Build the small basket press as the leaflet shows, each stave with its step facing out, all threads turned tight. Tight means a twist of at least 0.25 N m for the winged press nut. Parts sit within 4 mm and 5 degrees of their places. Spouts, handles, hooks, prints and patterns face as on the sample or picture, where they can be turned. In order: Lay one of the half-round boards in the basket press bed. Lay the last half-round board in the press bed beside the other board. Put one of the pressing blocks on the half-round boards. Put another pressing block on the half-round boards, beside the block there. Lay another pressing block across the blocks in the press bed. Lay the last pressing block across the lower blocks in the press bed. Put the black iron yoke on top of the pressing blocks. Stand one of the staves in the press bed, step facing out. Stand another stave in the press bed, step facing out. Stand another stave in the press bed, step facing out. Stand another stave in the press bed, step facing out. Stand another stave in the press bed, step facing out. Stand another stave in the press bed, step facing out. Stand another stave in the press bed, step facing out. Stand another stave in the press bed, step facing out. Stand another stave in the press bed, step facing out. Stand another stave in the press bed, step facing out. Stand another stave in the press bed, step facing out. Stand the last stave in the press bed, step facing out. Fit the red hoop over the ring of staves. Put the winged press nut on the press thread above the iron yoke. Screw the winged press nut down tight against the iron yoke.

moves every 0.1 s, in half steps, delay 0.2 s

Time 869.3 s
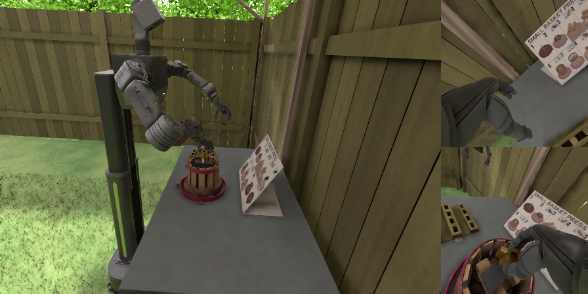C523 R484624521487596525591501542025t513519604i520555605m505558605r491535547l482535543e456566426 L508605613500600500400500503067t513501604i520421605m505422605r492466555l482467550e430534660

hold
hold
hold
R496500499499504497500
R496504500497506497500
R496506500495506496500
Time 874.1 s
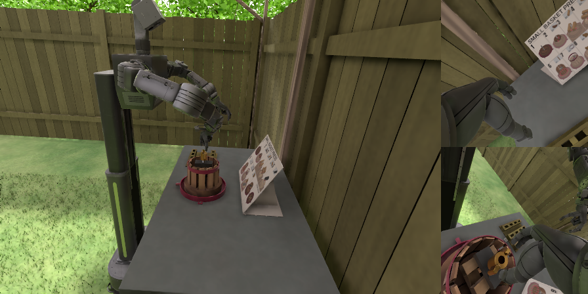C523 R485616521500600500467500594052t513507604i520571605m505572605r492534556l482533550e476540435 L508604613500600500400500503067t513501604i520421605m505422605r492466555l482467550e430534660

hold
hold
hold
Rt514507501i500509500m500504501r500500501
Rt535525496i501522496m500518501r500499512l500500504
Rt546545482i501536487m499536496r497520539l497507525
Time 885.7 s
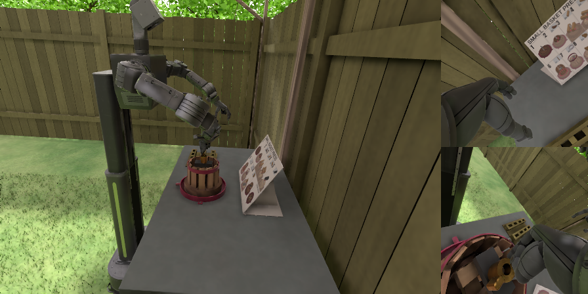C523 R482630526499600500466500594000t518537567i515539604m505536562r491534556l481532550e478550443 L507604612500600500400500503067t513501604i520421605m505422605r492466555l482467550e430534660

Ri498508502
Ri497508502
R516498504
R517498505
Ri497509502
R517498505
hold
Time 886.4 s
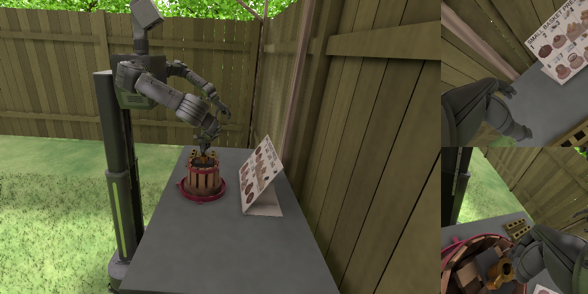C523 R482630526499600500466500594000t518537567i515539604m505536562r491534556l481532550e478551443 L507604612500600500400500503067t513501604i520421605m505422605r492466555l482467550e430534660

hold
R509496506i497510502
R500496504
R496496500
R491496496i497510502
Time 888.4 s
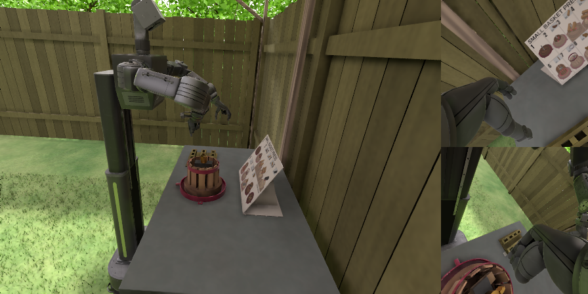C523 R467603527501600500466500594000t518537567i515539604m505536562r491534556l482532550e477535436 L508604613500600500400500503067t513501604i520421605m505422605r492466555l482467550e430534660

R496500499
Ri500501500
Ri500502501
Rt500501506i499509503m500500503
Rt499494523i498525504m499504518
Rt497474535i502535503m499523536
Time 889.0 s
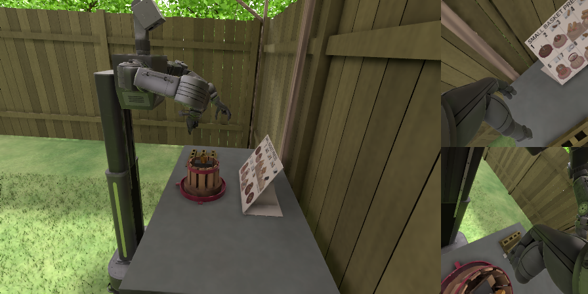C523 R466602527500600500466500594000t517537568i515538604m505536562r491534556l482532550e477534436 L508604613500600500400500503067t513501604i520421605m505422605r492466555l482467550e430534660

Rt496455530i503538500m500544539
Rt496458515m501548525l501500500
Rt498474502i504521496m501535508
Rt499489498m501517500
hold
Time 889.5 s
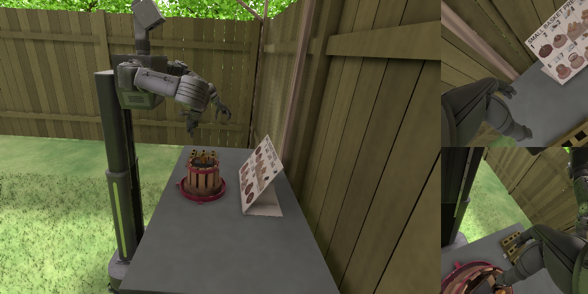C523 R466602527500600500466500594071t513496605i517580607m505579606r491534556l482532550e477534436 L508605613500600500400500503067t513501604i520421605m505422605r492466555l482467550e430534660

hold
hold
hold
hold
hold
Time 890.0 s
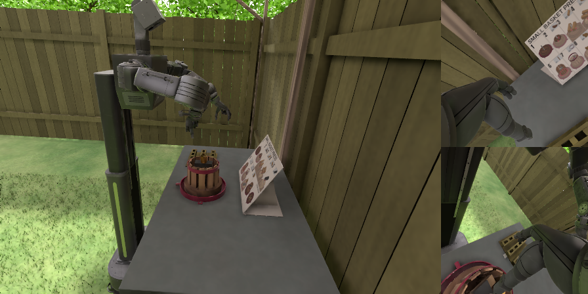C523 R466602527500600500466500594080t513489603i519589604m505590605r491534556l482532550e477534436 L508605613500600500400500503067t513501604i520421605m505422605r492466555l482467550e430534660

hold
hold
hold
hold
hold
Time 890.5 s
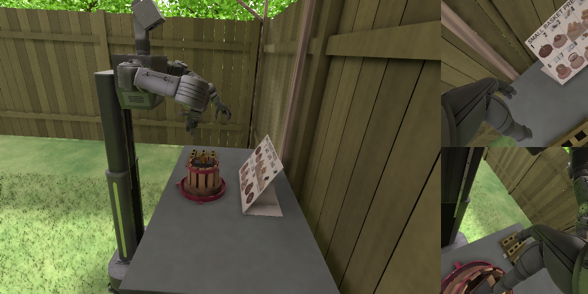C523 R466602527500600500466500594080t513489603i519589604m506590605r491534556l482532550e477534436 L508605613500600500400500503067t513501604i520421605m505422605r492466555l482467550e430534660

done
